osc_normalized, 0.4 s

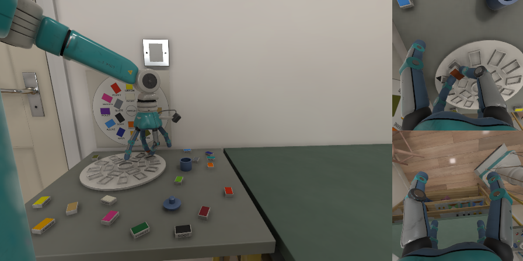R 360 -454 255, 0 0 -100, 0 100 0, 126, tips 0 -73 123, 72 0 123, 0 72 123, -72 0 123. L 386 576 37, -1 1 -100, 7 -100 -1, 12, tips 0 13 123, 76 0 121, 0 -13 123, -75 0 122. Base. Head 49 15. Camera 139 70 245, 64 73 -25, 75 -66 0

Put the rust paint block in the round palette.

[0.000, 0.000, 0.000, 0.000, 0.000, 0.000, -1.00, 0.000, 0.000, 0.000, 0.000, 0.000, 0.000, 0.000, 0.000, 0.000, 0.000, 0.000, 0.000, 0.005, 0.006, -0.062, -0.009, -0.011, -0.014, 1.00, 0.000, 0.000, 0.000, 0.000, 0.000, 0.000, 0.000, 0.000, 0.000, 0.000, 0.000, 0.000, 0.000, 0.000, 0.000, 0.000, 0.000]
